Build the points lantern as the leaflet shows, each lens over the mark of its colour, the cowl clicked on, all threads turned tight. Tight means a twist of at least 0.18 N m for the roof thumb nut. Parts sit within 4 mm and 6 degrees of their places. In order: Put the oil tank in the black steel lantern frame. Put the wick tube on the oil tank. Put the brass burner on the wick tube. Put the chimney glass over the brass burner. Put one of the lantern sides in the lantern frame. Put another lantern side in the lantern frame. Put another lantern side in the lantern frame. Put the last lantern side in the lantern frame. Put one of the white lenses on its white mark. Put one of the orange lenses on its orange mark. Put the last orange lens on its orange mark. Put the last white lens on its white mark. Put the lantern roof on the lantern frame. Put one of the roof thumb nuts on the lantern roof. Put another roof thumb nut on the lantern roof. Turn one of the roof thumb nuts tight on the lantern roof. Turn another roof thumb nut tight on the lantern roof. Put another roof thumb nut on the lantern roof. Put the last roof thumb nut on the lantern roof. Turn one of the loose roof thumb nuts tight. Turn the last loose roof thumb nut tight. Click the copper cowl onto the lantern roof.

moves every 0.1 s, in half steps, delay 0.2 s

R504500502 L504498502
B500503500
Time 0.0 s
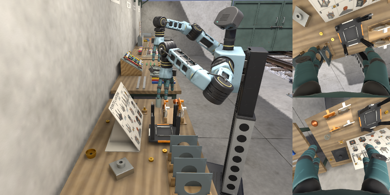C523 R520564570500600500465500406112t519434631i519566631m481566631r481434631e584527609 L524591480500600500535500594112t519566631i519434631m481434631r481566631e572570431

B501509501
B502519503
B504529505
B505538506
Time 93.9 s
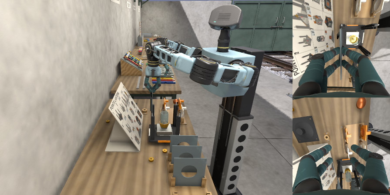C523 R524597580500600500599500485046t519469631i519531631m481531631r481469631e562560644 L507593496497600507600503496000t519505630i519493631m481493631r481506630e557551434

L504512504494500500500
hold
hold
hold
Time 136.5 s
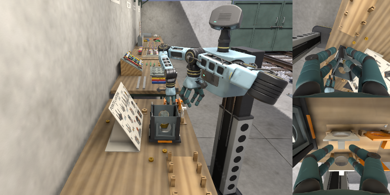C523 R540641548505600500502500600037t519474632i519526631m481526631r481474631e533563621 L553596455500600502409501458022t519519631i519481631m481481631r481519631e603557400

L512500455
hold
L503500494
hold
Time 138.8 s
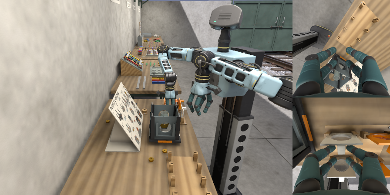C523 R539647548505600500502500600026t519479631i519520631m481520631r481480631e532565620 L557596439500600500418500443022t519519631i519481631m481481631r481519631e618561398

Rt500506500m500495500r500505500
Rt500505500i500496500m500495500r500505500
Rt500505500i500496500m500495500r500505500
Rt500501500i500501500m500495500r500505500
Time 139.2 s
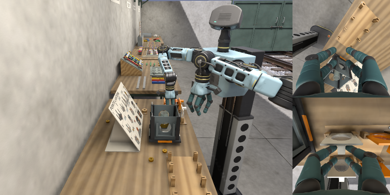C523 R539647548505600500502500600018t519483631i519517631m481517631r481483631e532565620 L557596439500600500418500443022t519519631i519481631m481481631r481519631e618561398

Rm500495500r500505500
Rm500495500r500505500
Rm500495500r500505500
Rm500495500r500505500
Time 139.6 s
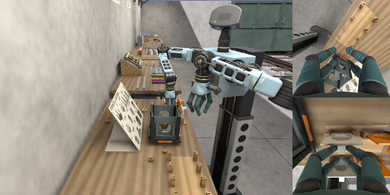C523 R539647548505600500502500600017t519485632i519518631m481511631r481488631e532565620 L557596439500600500418500443022t519519631i519481631m481481631r481519631e618561398

Rm500495500r500505500
Rt500507497i500491497m500493496r500507496
Rt500513495i500482493m500484491r500516491
Rt500516492i500476489m500478486r500522486
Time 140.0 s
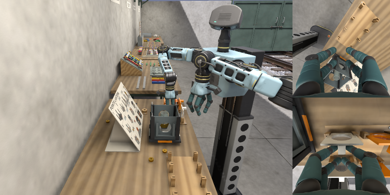C523 R539647548505600500502500600017t519485631i519518631m481507631r481493631e532565620 L557596439500600500418500443022t519519631i519481631m481481631r481519631e618561398

R501492501t500515493m500479487r500521487
R501478501
R501448501t500514494
R501414501
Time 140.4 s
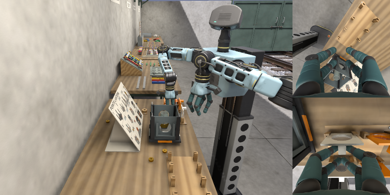C523 R539647548505600500502500600012t519488630i519516630m481505630r481495630e532565620 L557596439500600500418500443022t519519631i519481631m481481631r481519631e618561398

R497380494500512500500e513448510
R489358486500528500500e511438506
R475346471500556500500e505430487
R460342455500586500500e496430470
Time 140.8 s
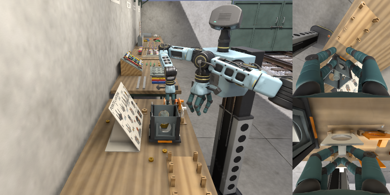C523 R539635548505600500503500600012t519488630i519516630m481505630r481495630e534561622 L557596439500600500418500443022t519519631i519481631m481481631r481519631e618561398

R449348441501612499500e488428453
R442364431500628497500e484430440
R439394425499636499500e484436435
R439428425500638500500e483446428
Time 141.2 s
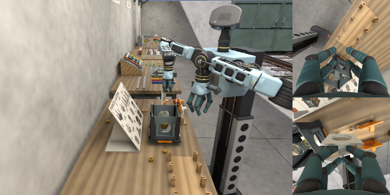C523 R533610542504600498543500590012t519488630i519516630m481505630r481495630e534549619 L557596439500600500418500443022t519519631i519481631m481481631r481519631e618561398

R439460425500638500500e483458425
R438482427500638500500e483466422
R435494427499638501500e486470419
R436500428500638503500
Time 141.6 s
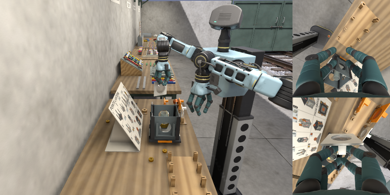C523 R523595529502600496594499534012t519488630i519516630m481505630r481495630e531539608 L557596439500600500418500443022t519519631i519481631m481481631r481519631e618561398

R438500427500638503500
R438500427500638503500
R438500427499638501500
R436500428500638503500
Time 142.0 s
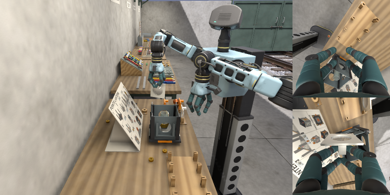C523 R512595517499600496590500457012t519488630i519516630m481505630r481495630e529535594 L557596439500600500418500443022t519519631i519481631m481481631r481519631e618561398

R442500434500626503500
R450500445498608504500
R465504461497578503500i500476489
R479514478497548503500
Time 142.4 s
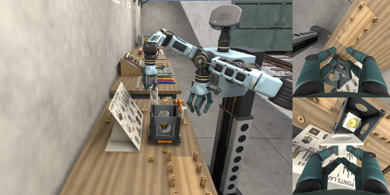C523 R501595505496600499534501406012t519488630i519516630m481505630r481495630e529533577 L557596439500600500418500443022t519519631i519481631m481481631r481519631e618561398

R492536491
R497562500499508501500
R501572501
R500564503
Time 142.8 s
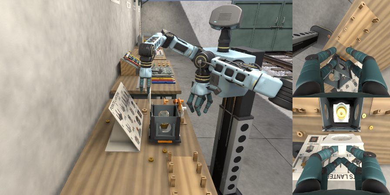C523 R496597499495600500499500400012t519488630i519516630m481505630r481495630e529535570 L557596439500600500418500443022t519519631i519481631m481481631r481519631e618561398

R503544503
hold
hold
hold
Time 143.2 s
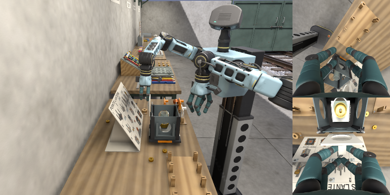C523 R496608499495600500498500400012t519488630i519516630m481505630r481495630e527539569 L557596439500600500418500443022t519519631i519481631m481481631r481519631e618561398

hold
hold
R501502501500500494500
R503506503500500483500
R504510504501500472500
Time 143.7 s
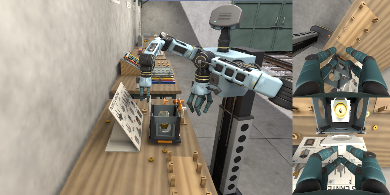C523 R496609499495600500498500400012t519488630i519516630m481505630r481495630e527539569 L557596439500600500418500443022t519519631i519481631m481481631r481519631e618561398

R501512504499500467500
R501512504499500470500
R503514503500500477500t500513495i500476488
R506514503500500486500
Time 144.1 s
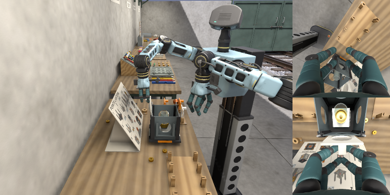C523 R497611499510600500498500400012t519488630i519516630m481505630r481495630e526543568 L557596439500600500418500443022t519519631i519481631m481481631r481519631e618561398

R506514503499500490500
R504512502499500493500
R503512503499500493500
R503514503500500492500
